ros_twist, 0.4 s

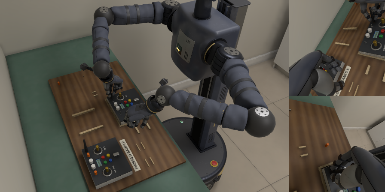R 467 -70 71, 12 10 -99, -75 -64 -16, 5, tips 15 36 124, 24 56 126, 6 57 125, -10 40 65, -21 39 59. L 456 214 138, 0 0 -100, -81 59 0, 23, tips 15 -28 125, 23 -66 126, 7 -66 125, -10 -40 66, -22 -39 60. Base. Camera 764 894 1018, -32 -64 -69, -90 44 1

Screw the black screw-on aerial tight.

right_twist: {linear: {x: 0.001, y: -0.001, z: 0.001}, angular: {x: -0.01, y: 0.01, z: -2.05}}
right_gripper: {position: 0.000}
right_thumb: {thumb_x: -0.001, thumb_y: -0.005, thumb_z: 0.000}
right_index: {index_x: -0.002, index_y: -0.003, index_z: -0.001}
right_middle: {middle_x: 0.000, middle_y: 0.000, middle_z: 0.000}
right_ring: {ring_x: 0.000, ring_y: 0.000, ring_z: -0.006}
right_little: {little_x: 0.002, little_y: 0.003, little_z: -0.007}
left_twist: {linear: {x: 0.000, y: 0.000, z: 0.000}, angular: {x: 0.00, y: 0.00, z: 0.00}}
left_gripper: {position: 0.023}
left_thumb: {thumb_x: 0.000, thumb_y: 0.000, thumb_z: 0.000}
left_index: {index_x: 0.000, index_y: 0.000, index_z: 0.000}
left_middle: {middle_x: 0.000, middle_y: 0.000, middle_z: 0.000}
left_ring: {ring_x: 0.000, ring_y: 0.000, ring_z: 0.000}
left_little: {little_x: 0.000, little_y: 0.000, little_z: 0.000}
cmd_vel: {linear: {x: 0.000, y: 0.000}, angular: {z: 0.000}}
